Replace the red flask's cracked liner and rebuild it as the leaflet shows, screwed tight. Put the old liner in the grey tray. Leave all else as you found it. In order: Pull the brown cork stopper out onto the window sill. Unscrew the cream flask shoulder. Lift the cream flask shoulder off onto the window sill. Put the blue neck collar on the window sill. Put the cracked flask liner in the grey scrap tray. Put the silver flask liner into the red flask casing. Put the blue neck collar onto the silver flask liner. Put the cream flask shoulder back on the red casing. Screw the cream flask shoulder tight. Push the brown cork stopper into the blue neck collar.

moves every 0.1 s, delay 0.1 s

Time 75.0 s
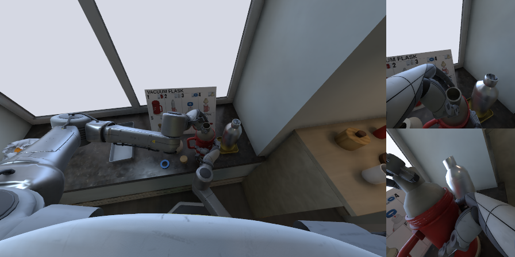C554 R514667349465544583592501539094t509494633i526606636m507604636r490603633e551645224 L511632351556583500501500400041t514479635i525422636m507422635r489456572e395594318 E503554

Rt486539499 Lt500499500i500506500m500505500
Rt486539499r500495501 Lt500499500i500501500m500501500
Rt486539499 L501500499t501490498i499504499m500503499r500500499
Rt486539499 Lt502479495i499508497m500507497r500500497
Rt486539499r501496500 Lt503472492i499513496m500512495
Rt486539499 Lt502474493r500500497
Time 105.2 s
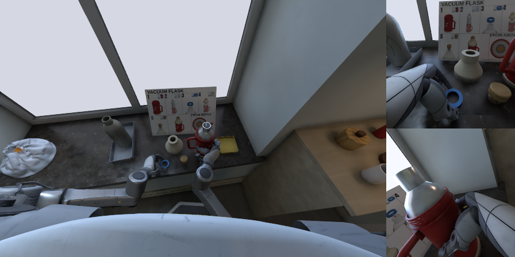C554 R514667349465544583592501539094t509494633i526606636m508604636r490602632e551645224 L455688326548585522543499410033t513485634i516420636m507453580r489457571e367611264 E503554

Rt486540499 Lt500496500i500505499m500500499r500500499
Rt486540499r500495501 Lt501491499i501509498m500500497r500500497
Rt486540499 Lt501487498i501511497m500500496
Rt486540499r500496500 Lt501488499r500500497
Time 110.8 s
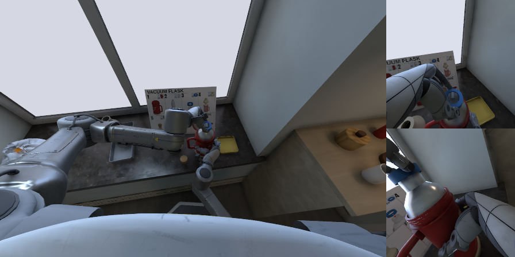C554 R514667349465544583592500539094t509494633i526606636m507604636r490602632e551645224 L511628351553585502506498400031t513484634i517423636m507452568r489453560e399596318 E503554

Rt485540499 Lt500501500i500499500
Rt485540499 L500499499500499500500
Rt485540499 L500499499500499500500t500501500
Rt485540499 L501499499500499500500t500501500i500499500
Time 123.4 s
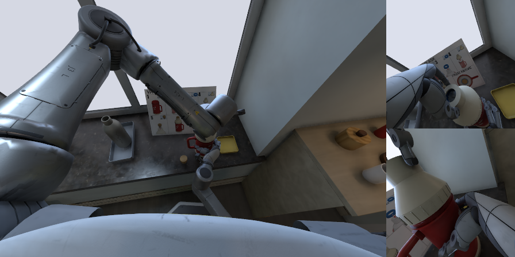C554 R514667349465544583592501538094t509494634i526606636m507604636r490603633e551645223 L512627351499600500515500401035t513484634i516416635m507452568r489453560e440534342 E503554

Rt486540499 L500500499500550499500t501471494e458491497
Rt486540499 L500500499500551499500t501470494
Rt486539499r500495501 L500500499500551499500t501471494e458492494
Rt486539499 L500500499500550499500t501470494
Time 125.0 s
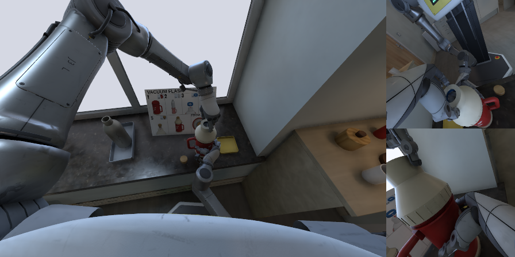C554 R514667348465544583592500539094t509494633i526606636m507604636r490603632e551645223 L512627349501600501468500595035t513485634i516416635m507452568r489453560e446526340 E503554

Rt486540499 L501500499500549502500t500470494
Rt485540499r500496500 L501500499500541501500t500470494e532515496
Rt485540499 L500500499500531501500t500470494e518516498
Rt485540499 L500500499500518501500t500470494
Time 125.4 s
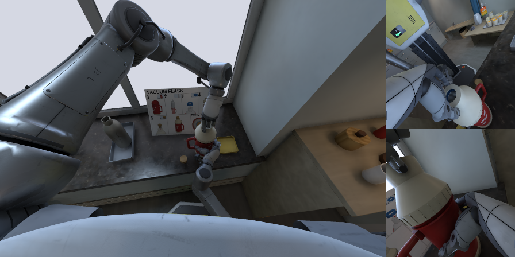C554 R513667349465544583592501538094t509494633i526606636m507604636r490603632e550645223 L512627350501600500538500593035t513485634i516416635m507452568r489453560e461533339 E503554

Rt485540499r501495500 Lt500470494
Rt485540499 Lt500470494
Rt485540499 Lt500470494
Rt485540499r500495501 Lt500474495i503524495
Rt485540499 Lt500489499i501510499
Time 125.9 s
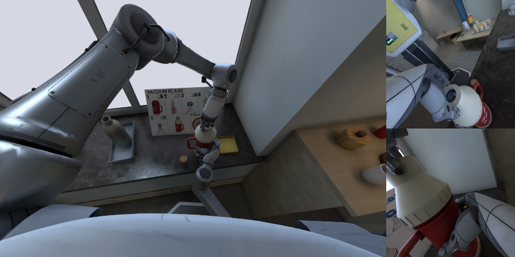C554 R513667349465544583592501538094t509494633i526606636m507604636r490602632e551645223 L512627350500600500543500590035t513485634i516416635m507452568r489453560e463534339 E503554

Rt485540499 Lt500501500i499500500
Rt485540499 L500499498500499500500i499499500
Rt485540499r500496500 L500499499500497500500
Rt485540499 L499499499500495500500t500499500i500499500
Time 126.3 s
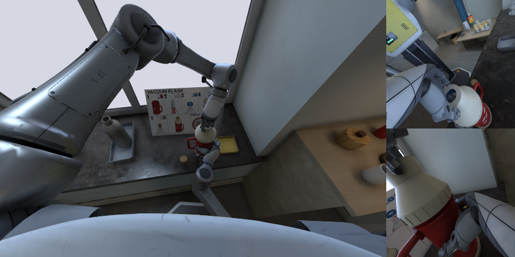C554 R513667349465544583592501538094t509494633i526606636m507604636r490603633e551645223 L512627350500600500542500591038t512488634i516415636m507452568r489453560e463534339 E503554

Rt485540499 L499499499500492500500t500501500i500498500
Rt485540499r500495501 L499499499500484500500t499505500i500494500m500501502r500501502
Rt485540499 L500499499500475500500t499507500i500492500m500501506r500502506
Rt485540499 L499499499500464499500t499505500m500502508r500503507
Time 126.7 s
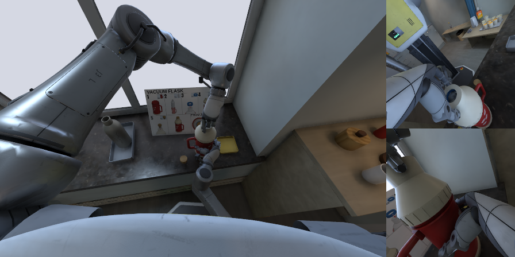C554 R513667349465544583592501539094t509494633i526606636m507604636r490603632e550645223 L512627350499600500528500596041t512489634i516412636m507452568r489453560e459534340 E503554

Rt485540499r501496500 L500499498501455499500t500501500m500501508r500502507
Rt485540499 L500499498500450499500m500500506r500501505
Rt485540499 L500499499500449499500m500499504r500500504
Rt485540499r500495501 L500498499500449499500t500499500
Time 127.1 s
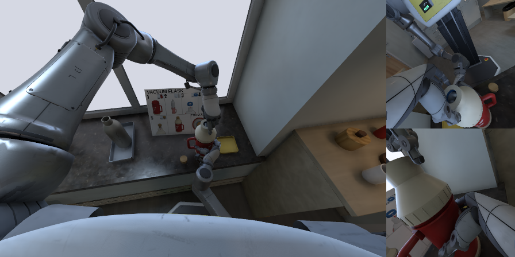C554 R513667348465544583592501539094t509494634i526606636m507604636r490603632e551645223 L513627349499600500466499594047t511493634i516406636m507454578r489456569e443533342 E503554

Rt485540499 L501498499500449498500r500500501
Rt485540499 L501498500500449498500
Rt485540499r500496500 L500499500500449499500
Rt485540499 L500498500501450499500
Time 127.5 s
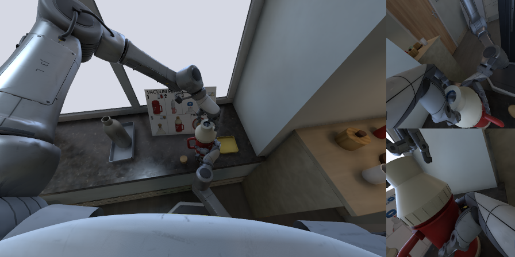C554 R514667349465544583592501539094t509494634i526606636m507604636r490603633e551645223 L513627349499600500410499543047t511493634i516406636m507453580r489456571e426528340 E503554

Rt485540499 L501498500501449499500
Rt485540499r500495501 L501498500501449499500
Rt485540499 L501499500501449500500
Rt485540499 L500499500501450500500e532484498
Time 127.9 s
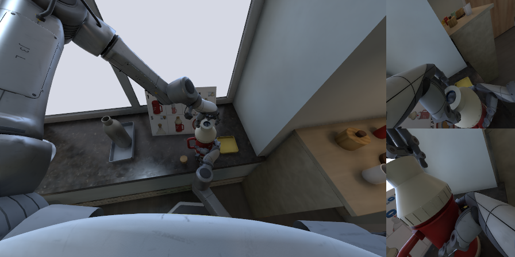C554 R514667349465544583592501539094t509494634i526606636m507604636r490603632e551645223 L514627350500600498409499459047t512493634i516406636m507453580r489456571e431514337 E503554

Rt485540499r501496500 L499499500502450500500e525500502
Rt485540499 L498500500502450501500e524511504
Rt485540499 L498500499501449502500
Rt485540499r500495501 L499500499501449502500e536514503
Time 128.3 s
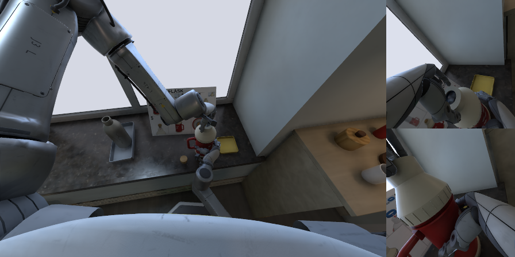C554 R514667349465544583592500539094t509494634i526606636m507604636r490603632e551645223 L513627351502600499463499407047t512493634i516406636m507453580r489456571e442515338 E503554

Rt485540499 L499499499501450502500
Rt485540499 L498500498501450502500
Rt485540499r500496500 L499500498501450502500
Rt485540499 L500499497501458502500
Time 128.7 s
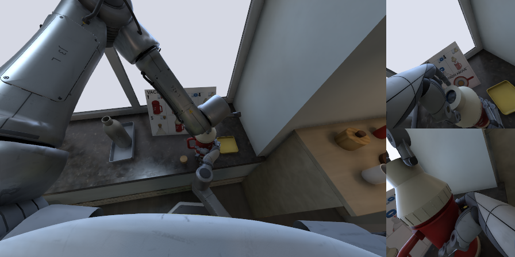C554 R513667349465544583592501539094t509494634i526606636m507604636r490603633e551645223 L512628351501600499538499407047t512493634i516406636m507453580r489456571e455522339 E503554

Rt485540499 L500499497500469502500e522507497
Rt485540499r500495500 L500499498500482501500
Rt485540499 L500498499
Rt485540499 L500498499500499501500
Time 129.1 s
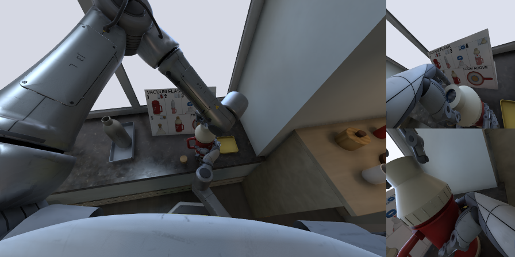C554 R513667349465544583592501539094t509494633i526606636m507604636r490603632e550645223 L512627351501600500570499429047t512493634i516406636m507453580r489456571e460524338 E503554

Rt485540499
Rt485540499r500494501
Rt485540499
Rt485540499 Lt501496500i500504500
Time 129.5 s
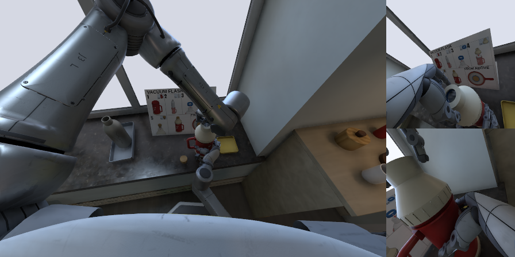C554 R513667349465544583592501539094t509494633i526606636m507604636r490602632e551645223 L512627351500600500571500429046t512492634i516407636m507453580r489456571e461524338 E503554

Rt485540499r501495500
Rt485540499 Lt501496500i500504500
Rt485540499 Lt501496500i500505500
Rt485540499 Li500505500
Rt485540499 Lt500497500i500505500
Rt485540499 Lt500502500i500505500
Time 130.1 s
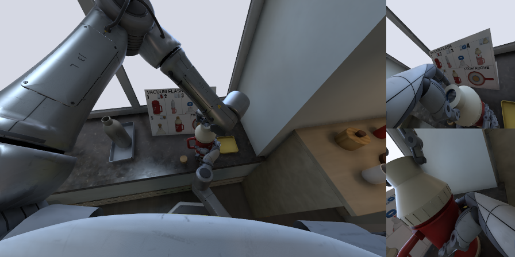C554 R513667349465544583592501539094t509494633i526606636m507604636r490602632e551645223 L512627351500600500571500429038t512487634i516414636m507453580r489456571e461524338 E503554

Rt485540499 Lt500494500i501508499
Rt485540499 Lt501482498i502518497m500500497r500500497
Rt485540499 Lt502471496i503527494
Rt485540499 L500500499500505500500t502472495i503527494m500500496r500500497
Rt485540499r500494501 L500499499500511500500t502471494i503529493m500500497r500500497
Rt485540499 L500499500501520500500t502471494m500500497r500500497
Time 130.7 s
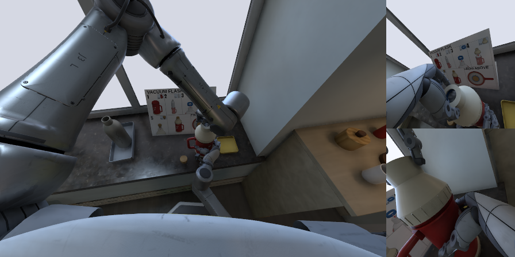C554 R513667349465544583592501539094t509494634i526606636m507604636r490602632e551645223 L512627351499600500567500426034t513485634i517416635m507453576r489456568e459523338 E503554

Rt485540499 L500500500501529499500t502472495m500500497r500500497
Rt485540499r500495501 L500499499500539499500t502472495m500500497r500499497e476492502
Rt485540499 L500500499500546500500t502471494m500500497r500499497
Rt485540499 L501500499500549499500t502471494m500500497r500499497e461495503
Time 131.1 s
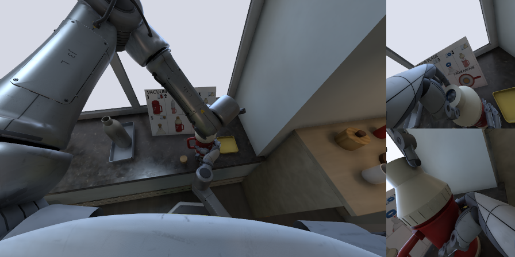C554 R513667349465544583592501539094t509494634i526606636m507604636r490603632e551645223 L512627351499600500532500405035t513485634i516417635m507453573r489456564e453521339 E503554

Rt484540499r500496500 L501499499500550499500t502471494m500500497r500499497
Rt484540499 L500500498500550499500t502471494m500499497e456499500
Rt484540499 L500500498499550499500t502471494r500499499
Rt484540499r500495501 L501499498499550499500t502471494
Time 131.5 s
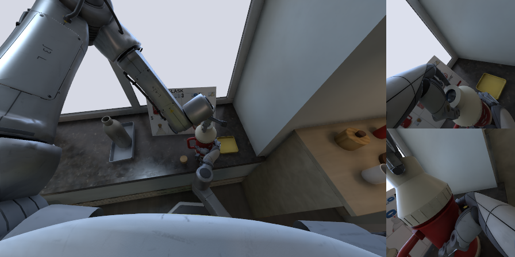C554 R514667349465544583592501539094t509495634i526606636m507604636r490603632e551645223 L513627351499600500451500413035t513485634i516417635m507452568r489454561e433518339 E503554

Rt484540499 L500499499499551499500t502471494e468505498
Rt484540499 L500500499499551499500t502471494
Rt484540499r501496500 L500500498499550499500t502471494
Rt484540499i500488502 L500499498499550499500t502471494
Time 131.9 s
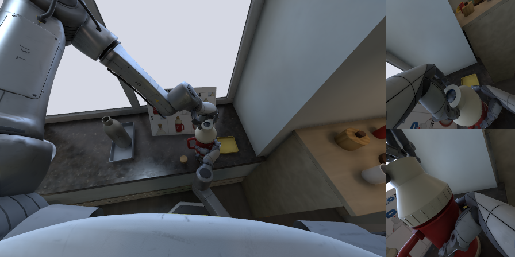C554 R514668349465544583592501539094t509494634i526606636m507604636r489603633e551645223 L513628350499600501404499472035t513486634i516417635m507452568r489454561e424520338 E503554

Rt484540499 L500500499499550499500t502470494e509513504
Rt484540499r500495501 L500500499498550500500t502471494
Rt484540499 L500499498498550501500t502470494
Rt484540499 L501500498499550500500t501470494
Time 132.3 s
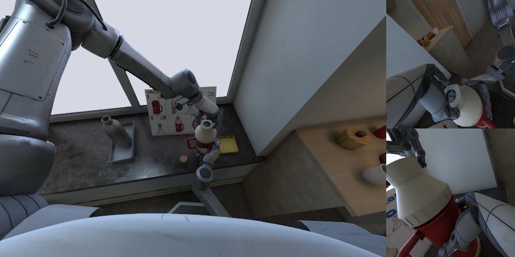C554 R514667349465544583592501539094t509494634i526606636m507604636r490603633e551645223 L513628350500600501411499546035t513486634i516417635m507452568r489454561e432523340 E503554

Rt484540499r500496500 L500500498499550500500t501470494
Rt484540499 L500500499499550501500t502470494
Rt484540499 L500500499500550502500t501470494
Rt484540499r500495500 L501500498500550501500t501470494
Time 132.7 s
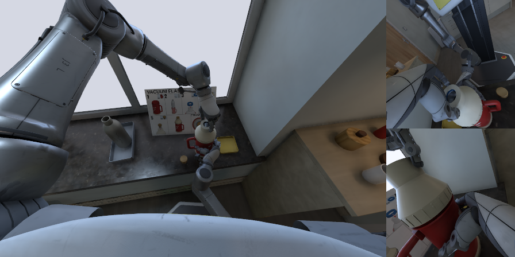C554 R513667348465544583592500539094t509494634i526606636m507604636r490603632e551645223 L512628350501600501459500591035t513486634i516417635m507452568r489454561e444528341 E503554

Rt484540499 L501500498500550501500t501471494
Rt484540499 L500500499500542502500t501470494
Rt484540499 L500499499500531502500t502470494e523510496
Rt484540499r500494501 L500499499500518501500t502470494
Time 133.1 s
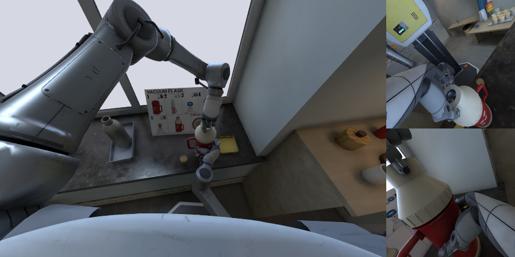C554 R513667348465544583592501538094t509494633i526605636m507604636r490602632e550645223 L512628350501600500528500596035t513486634i516417635m507452568r489454561e461531339 E503554

Rt484540499 Lt502470494
Rt484540499 Lt502470494
Rt484540499r500495500 Lt502470494
Rt484540499 Lt501475496i502524495e499505501
